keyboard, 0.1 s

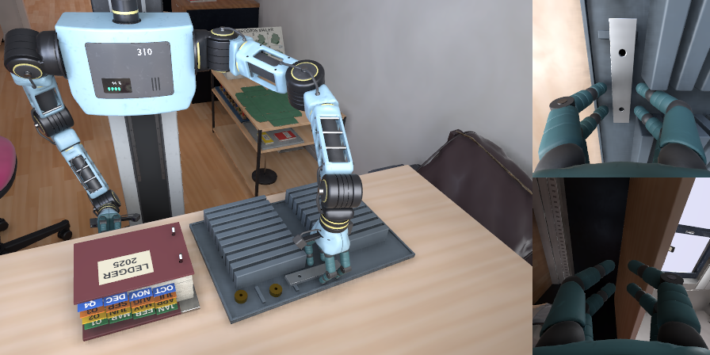R -386 816 772, 38 -13 -91, 8 -98 18, 16, tips 19 -16 131, 19 17 131, -19 16 131, -19 -16 131. L 172 674 589, 0 100 0, -43 0 90, 38, tips 19 27 131, 19 -27 131, -19 -26 131, -19 27 131. Base. Camera 1438, 4 59 81, 100 -6 0

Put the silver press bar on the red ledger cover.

-
